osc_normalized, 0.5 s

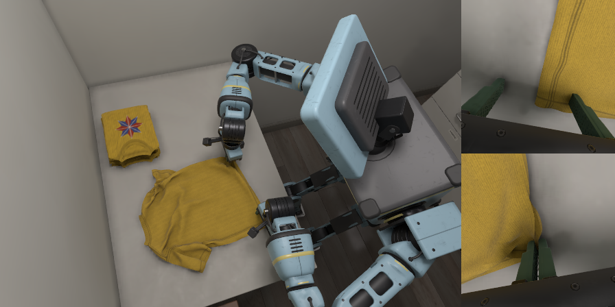R 418 -225 14, -1 -1 -100, 3 -100 1, 4. L 374 62 14, 1 0 -100, 11 -99 0, 100. Base. Camera 646 233 1053, -21 -40 -89, -95 30 8

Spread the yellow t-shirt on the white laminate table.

[0.002, 0.002, 0.000, -0.009, -0.008, -0.011, 1.00, 0.003, 0.001, -0.003, -0.001, 0.000, -0.003, 0.37, 0.000, 0.000, 0.000]
